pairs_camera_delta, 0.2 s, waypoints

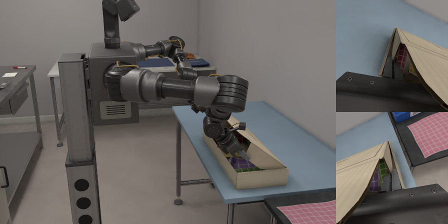R 317 182 1361, 70 62 35, 9 42 -90, 3. L 234 21 1815, 70 63 35, 25 24 -94, 2. Base. Camera 776, -1 -94 -34

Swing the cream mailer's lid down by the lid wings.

R: position x=-3 y=+11 z=+3 rotation rx=+0.1 ry=+0.4 rz=-1.1 grip=+2 | L: position x=-3 y=+10 z=+3 rotation rx=+0.5 ry=+0.3 rz=-1.5 grip=+2 | base forward=+0 left=+0 turn_left=+0.0
